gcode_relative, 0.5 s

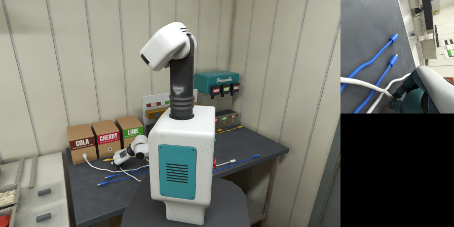R 418 -449 24, 37 -43 -82, 75 66 -1, 0, tips 16 39 126, 16 54 126, 6 44 68, -10 41 60, -22 40 55. Base. Camera -85 541 753, 19 -92 -35, -98 -20 0

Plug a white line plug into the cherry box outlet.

G91 G1 X1.7 Y1.7 Z8.7
M100 (thumb) 0.1 -7.1 0.8
M100 (index) -0.8 6.5 1.7
M100 (middle) 0.0 0.0 2.6
M100 (ring) -0.3 0.3 1.2
M100 (little) 0.3 -0.5 1.0
